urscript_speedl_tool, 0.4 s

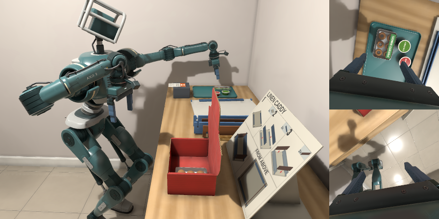R -176 401 891, 0 100 0, -40 0 -92, 110. L 356 470 1660, 21 98 1, -8 2 -100, 95. Base. Camera 587, -1 40 92, 100 2 0

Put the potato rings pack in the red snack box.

speedl(in_tool([0.000, 0.000, 0.000, 0.00, 0.00, 0.00]), a=5) # right
rq_move(0) # right
speedl(in_tool([0.006, -0.002, 0.042, 0.00, 0.00, 0.00]), a=5) # left
rq_move(34) # left
set_base([0.001, -0.001, 0.000])
